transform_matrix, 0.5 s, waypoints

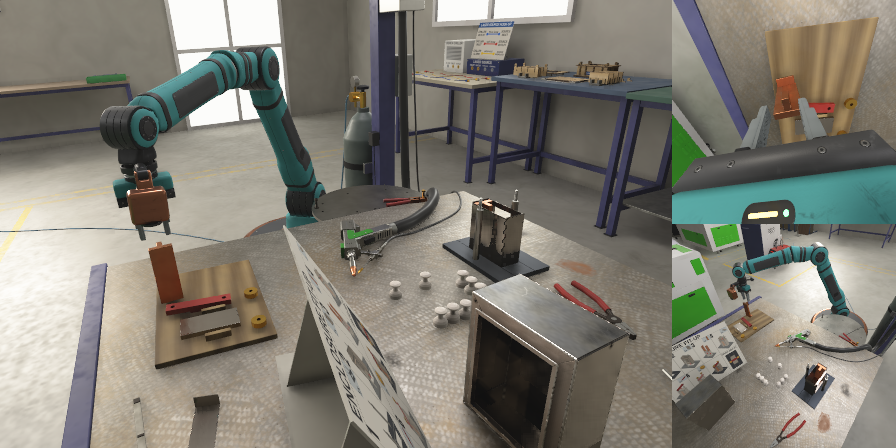R 754 -474 176, 0 0 -100, -18 98 0, 40. Camera 1716 -324 562, -88 24 -40, 28 96 -5
matrix: -0.983 -0.184 0.004 0.754 -0.184 0.983 0.003 -0.474 -0.005 0.003 -1.000 0.176; gripper: 0.040

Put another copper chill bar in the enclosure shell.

matrix: -0.983 -0.184 -0.004 0.755 -0.184 0.983 -0.001 -0.471 0.004 0.000 -1.000 0.168; gripper: 0.030
